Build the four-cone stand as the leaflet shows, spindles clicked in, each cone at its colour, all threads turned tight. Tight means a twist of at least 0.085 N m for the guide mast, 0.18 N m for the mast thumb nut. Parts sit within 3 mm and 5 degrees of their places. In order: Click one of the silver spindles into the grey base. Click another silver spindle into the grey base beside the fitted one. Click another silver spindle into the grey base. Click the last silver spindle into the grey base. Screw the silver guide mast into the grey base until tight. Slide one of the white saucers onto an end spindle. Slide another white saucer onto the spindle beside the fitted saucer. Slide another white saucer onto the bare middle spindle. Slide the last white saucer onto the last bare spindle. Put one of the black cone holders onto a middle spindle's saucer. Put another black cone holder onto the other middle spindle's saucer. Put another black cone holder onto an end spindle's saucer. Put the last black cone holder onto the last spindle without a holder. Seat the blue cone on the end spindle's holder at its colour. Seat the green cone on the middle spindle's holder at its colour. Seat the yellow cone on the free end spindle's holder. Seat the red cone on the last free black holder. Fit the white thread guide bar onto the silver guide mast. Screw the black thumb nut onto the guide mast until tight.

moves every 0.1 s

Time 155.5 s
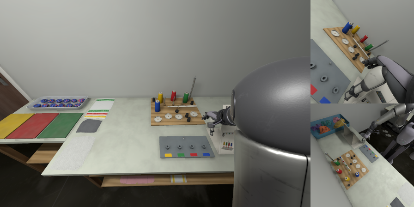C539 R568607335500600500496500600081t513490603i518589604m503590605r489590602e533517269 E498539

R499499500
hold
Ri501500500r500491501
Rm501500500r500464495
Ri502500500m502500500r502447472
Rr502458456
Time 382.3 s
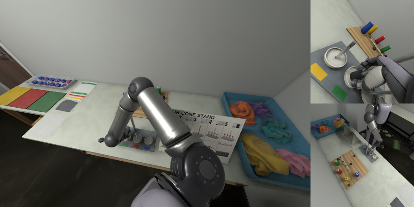C549 R452664324502600503517497598032t513517604i520561605m505562605r492534554e488562320 E455549

Rr500500502
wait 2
R499487499500501500500t500499500i500501500m500501500
R497473499500502500500
R492457502500505500500
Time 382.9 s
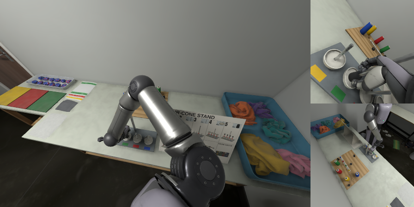C549 R451660324502600503518497598033t513517604i520562605m505562605r492534555e489559320 E455549

R487446507500508500500
R483440515500510500500
R483440522500510500500
R487446534500510501500e519481501
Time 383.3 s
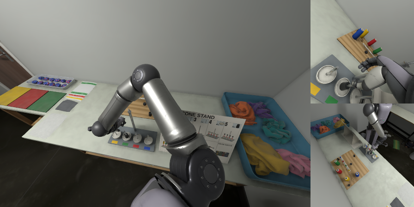C549 R446641329502600502528497596034t512516604i520562605m505563605r492534555e494548319 E455549

R492454544499509501500
R500469554499508501500
R508482560499506501500
R519496561500504501500
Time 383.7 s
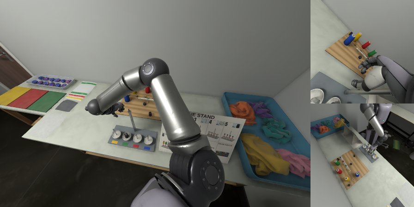C549 R445628346501600501538499593034t512516604i520562605m505563605r492534555e501546321 E455549

R529504558500503501500
R540511549500503501500
R549516541
R555520531500502500500
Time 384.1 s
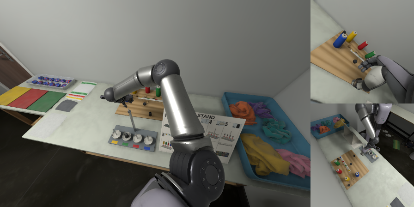C549 R457632365500600500541500591034t512516604i520562605m505563605r492534555e511549325 E455549

R558524524500502500500
R557528517500503500500
R556533513501503500500
R550540508501505500500
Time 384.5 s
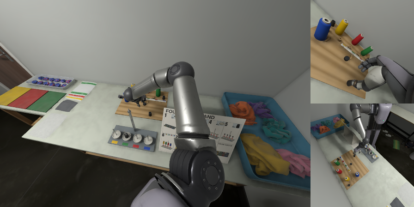C549 R477641373500600500544500590034t512516604i520562605m505563605r492534555e524553328 E455549

R543545503500506500500
R530542499500506500500
R519534496500505499500
R508521496
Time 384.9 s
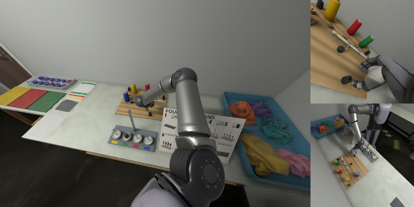C549 R489656373500600500549500587034t512516604i520562605m505563605r492534555e527559330 E455549

R503509497500502500500
hold
R500499499
hold
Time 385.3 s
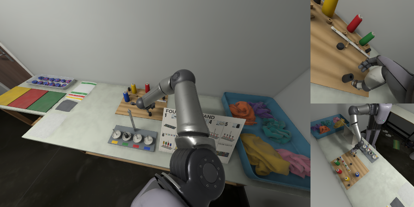C549 R490658373500600500551500586034t512516604i520562605m505563605r492534555e526560330 E455549

hold
R499506499
R499513499
R500520500
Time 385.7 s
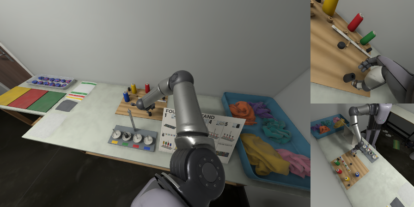C549 R490661373500600500551500586034t512516604i520562605m505563605r492534555e525562330 E455549

R500522500
R500521500501499500500
R499517499e493515502
R500510499
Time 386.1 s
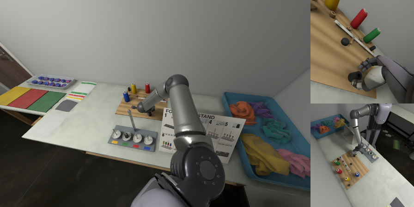C549 R490668373500600501550500586034t512516604i520562605m505563605r492534555e522566331 E455549

R500504499500500500500
hold
Rt500504500i500496500m500495500
Rt500505500i500495500
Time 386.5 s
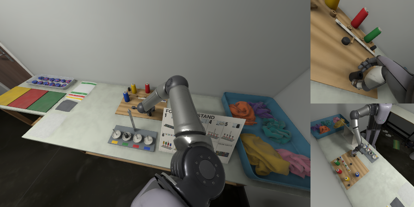C549 R490669373500600500550500586030t513518604i520560605m505560605r492534555e522567331 E455549

Rt500505500i500495500m500495500
Rt500504500i500495500m500495500
Rt500504500i500495500m500495500
Rt500504500i500495500m500495500
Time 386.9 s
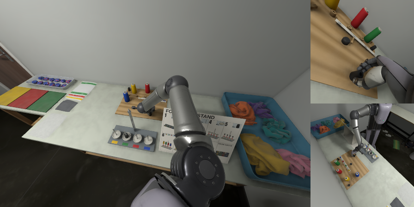C549 R490669373500600500550500586019t513523605i520554605m505555606r492534555e522567331 E455549

Rt500499500i500495500m500499500
Rt500503499i499499499m500498499
Rt501508498i499498499m500497498r500500499
Rt501511497i499498499m500496498r500500497
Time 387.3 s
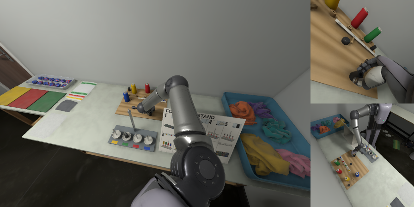C549 R490669373500600500550500586018t513523604i520553605m505554605r492534555e522567331 E455549

Rt501508498m500497499
Ri499496499m500496499r500500498
Rt500507499r500500498
Rr500500498
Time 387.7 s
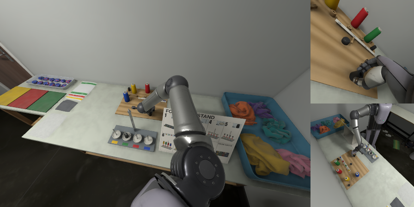C549 R490669373500600500550500586018t513523604i520553605m505553605r492534552e522567331 E455549

Rr500500498
Rt500508498r500500498
Rr500500498
R500493499r500501498
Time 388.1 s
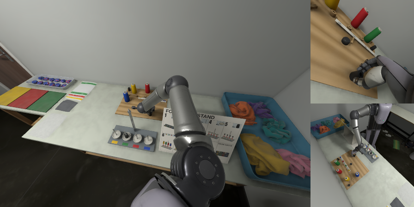C549 R490669373500600500550500586017t512524605i520553605m505554605r492534549e522567331 E455549

R500481499t501508498
R500465497t501509498m500495498r500501499
R499449494500499500500r500501499
R499440488
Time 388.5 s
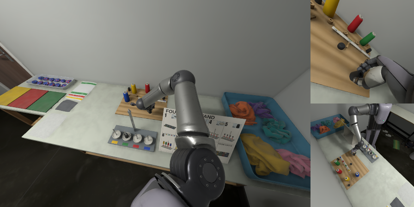C549 R490657372500600500550500587017t513524605i520553605m505553605r492536548e527561330 E455549

R499436482500498499500t500510497i500495499
R499439473500498499500
R498445463500497499500e531476487
R497455453500497500500
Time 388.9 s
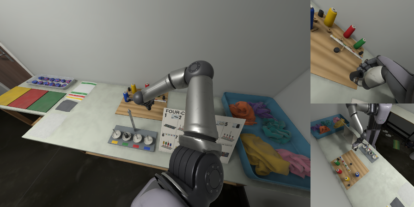C549 R490636363500600501547499588017t512524604i521553605m505554605r492536547e537550326 E455549

R496465444500497500500
R494475438500497500500
R491483435500497499500
R484493437500496499500
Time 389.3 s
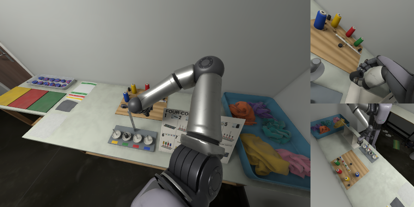C549 R487628342500600501544499590017t512524604i521553605m505554605r492536547e541545323 E455549

R476504440499496499500
R468516448499495500500
R461527458499495500500
R462533469499495500500
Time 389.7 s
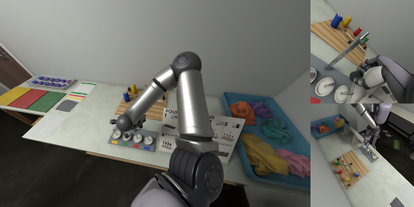C549 R476634325501600501539499592017t512524604i521553605m505554605r492536547e524542324 E455549

R470532478499495500500t502509497
R482524486
hold
R497504497500499501500
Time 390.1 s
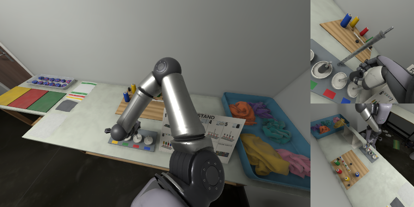C549 R471641321501600500535499594017t513524604i521553605m505553605r492536547e510547324 E455549

hold
hold
hold
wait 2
R500502499502500500500
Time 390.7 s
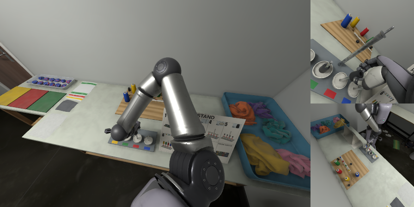C549 R470642321500600500535500594017t513524604i521553605m505553605r492536547e510547324 E455549

R500504499504500500500
R500506499
R500506499
R500506499
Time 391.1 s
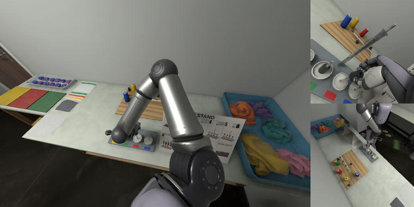C549 R470644321500600504535497594017t513524604i521553605m505553605r492536547e508548324 E455549

R500506499
hold
hold
hold
hold
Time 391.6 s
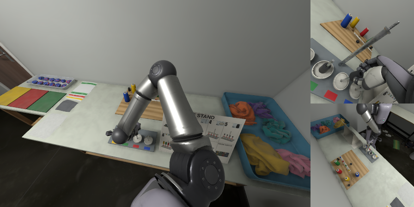C549 R470645321500600504535497594017t513524604i521553606m505553605r492536547e507549324 E455549

R500509499
R500520499
R500531499e486524503
R499536499e484528503
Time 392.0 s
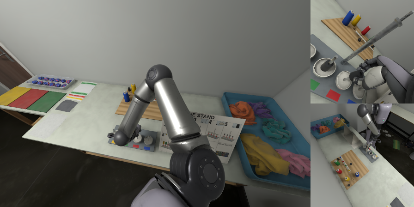C549 R470652321500600504535497594017t513524604i521553606m505553605r492536547e504553325 E455549

R499535499e485528502
R500529499
R500521499
R500514499
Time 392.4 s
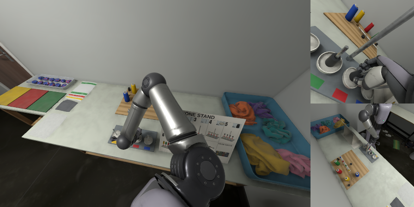C549 R470662321500600504535497594017t513524604i521553606m505553605r492536547e499561325 E455549

hold
Rt500507499i499496499m500496499
Rt500502500i500499500m500499500
Rt500499500i500501500m500501500
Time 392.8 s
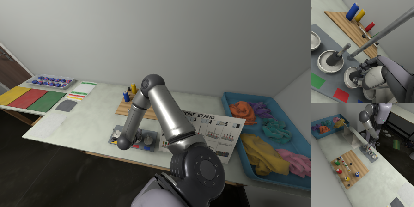C549 R470663321500600504535497594019t513523604i521554606m505554606r492536547e498562325 E455549

Rt500498500i500502500m500502500
Rt500497500i500503500m500503500
Rt500496500i500504500m500504500
Rt500496500i500507500m500506500r500499504
Rr500498505
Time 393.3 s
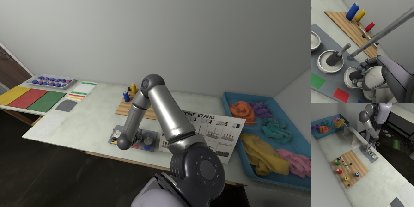C549 R470663321500600504535497594028t513519604i521558606m505559606r492535548e499562325 E455549

Rr500498505
Rr500499504
Rr500500503
hold
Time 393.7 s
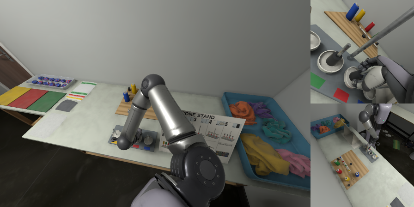C549 R470663321500600504535497594032t513517604i521562606m505562606r492534555e499562325 E455549

hold
Rr500500501e507507504
R500500498e518520509
Re530532513
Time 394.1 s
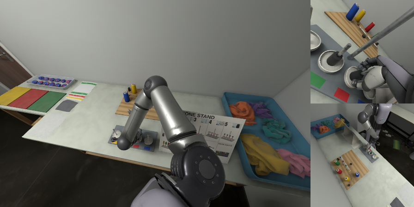C549 R470664321500600504535497594032t513517604i521562606m505562606r492534556e501565327 E455549

R500500499e535538513
hold
hold
hold
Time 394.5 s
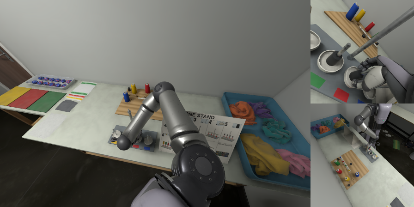C549 R470664321500600504535497594032t513517604i521562606m505562606r492534556e509574330 E455549

hold
hold
R501499500
hold
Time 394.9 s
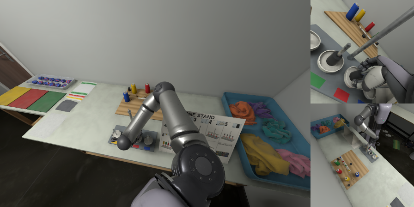C549 R470664321500600504535497594032t513517604i521562606m505562606r492534556e510574330 E455549

Re533543501
hold
Re532544501
Re532544501
Re532544501
Re532544501
Re532544501
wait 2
R499487498t500499500m500501499
R500473498501499499500
R505456500501496499500i499501500m500501500
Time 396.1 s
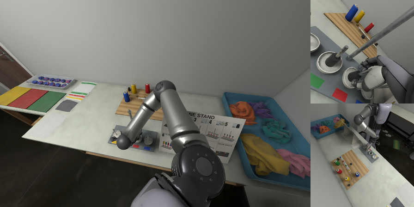C549 R470660321500600504535496594033t512517604i521562606m505562605r492534556e511572330 E455549

R511445504501494499500
R518442513500494499500e551468500
R525444522500495498500
R530451531501496497500
